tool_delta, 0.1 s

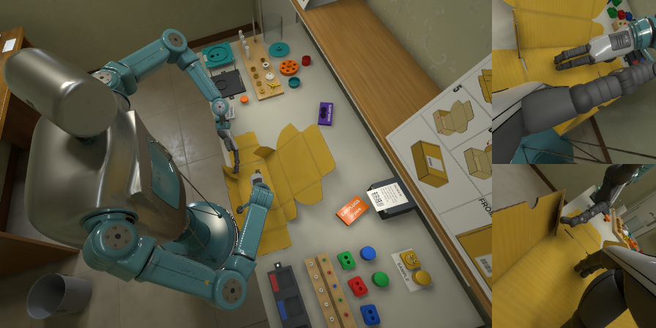R -68 978 383, 10 99 3, -19 -1 98, 96, tips 16 -8 122, 21 106 124, 4 107 125. L -217 899 472, -50 25 -83, -69 -69 20, 96, tips 116 -11 65, 25 -124 115, 4 -121 123. Base. Camera 993, -11 88 45, 99 13 0

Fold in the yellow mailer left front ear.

R503498508502501500500t501500500i500500501m500499501 L499501490503503499499t500500500i498503502m500500500 B500500500
